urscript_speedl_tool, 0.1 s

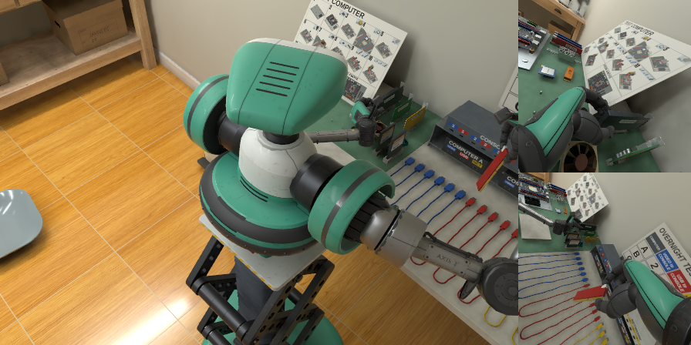R 553 767 758, 0 100 -2, 12 2 99, 16, tips 14 26 124, 15 68 125, 7 45 63, -10 43 56, -22 42 51. L 394 1059 1270, 71 35 61, 67 -5 -74, 28, tips 14 -25 125, 24 -68 125, 7 -68 125, -10 -40 66, -21 -40 59. Base. Camera 1964, -1 74 67, 100 1 0

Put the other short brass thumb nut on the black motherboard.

speedl(in_tool([0.000, 0.000, 0.000, 0.00, 0.00, 0.00]), a=5) # right
rq_move(254) # right
set_thumb([0.000, 0.000, 0.000]) # right
set_index([0.000, 0.000, 0.000]) # right
set_middle([0.000, 0.000, 0.000]) # right
set_ring([0.000, 0.000, 0.000]) # right
set_little([0.000, 0.000, 0.000]) # right
speedl(in_tool([0.000, 0.000, 0.000, 0.00, 0.00, 0.00]), a=5) # left
rq_move(192) # left
set_thumb([0.009, -0.040, 0.000]) # left
set_index([0.000, 0.030, 0.000]) # left
set_middle([0.000, 0.020, 0.010]) # left
set_ring([0.000, 0.000, 0.000]) # left
set_little([0.000, 0.000, 0.000]) # left
set_base([0.000, 0.000, 0.00])
